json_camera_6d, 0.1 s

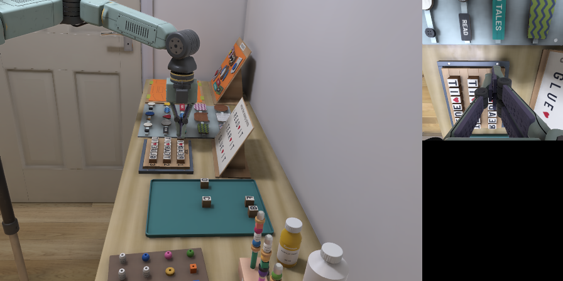R -88 -30 1046, -6 89 44, 99 2 10, 0. Base. Camera 493, 6 -89 -44
{"arm": {"position": [-0.088, -0.030, 1.046], "rotation": [-0.084, -0.447, 0.891, 0.994, 0.018, 0.103], "gripper": 0.000}, "base": [0.000, 0.000, 0.000]}

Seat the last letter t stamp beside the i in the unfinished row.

{"arm": {"position": [-0.089, -0.015, 1.053], "rotation": [-0.084, -0.447, 0.890, 0.994, 0.018, 0.103], "gripper": 0.000}, "base": [0.000, 0.000, 0.000]}
